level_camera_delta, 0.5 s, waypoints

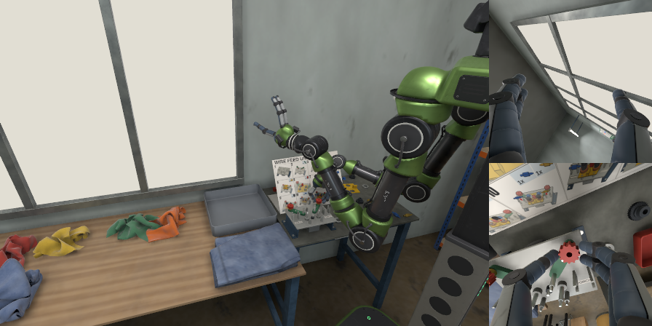R 392 816 1164, 2 100 0, 100 -2 2, 30, tips 0 -26 145, 12 21 146, -12 21 146. L 81 293 998, -58 -62 53, -46 79 41, 126, tips 0 75 145, 12 -74 147, -12 -74 147. Base. Camera 924, 0 45 89, 100 1 0

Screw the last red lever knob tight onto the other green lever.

R498499501499367501482t500504500i500497500m500497501 L500500500500500500500i500500500m500500500 B500500500
